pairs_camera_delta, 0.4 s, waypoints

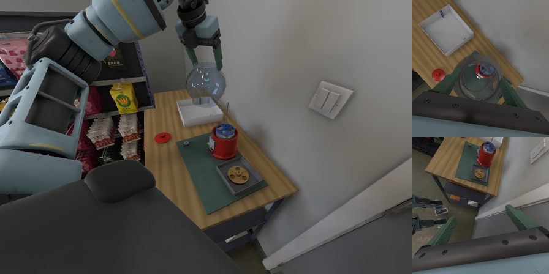R 288 142 71, -15 20 97, 66 -71 25, 110. L 2 -242 452, 26 45 86, 82 37 -44, 88. Base. Head 39 40. Camera 1369, 0 -77 -64

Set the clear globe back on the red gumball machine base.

R: position x=+0 y=+0 z=+0 | L: position x=+79 y=-18 z=+1 rotation rx=+0.0 ry=+7.4 rz=+6.4 grip=-4 | base forward=+0 left=+0 turn_left=+0.0 | head pan=-0.1 tilt=+0.0
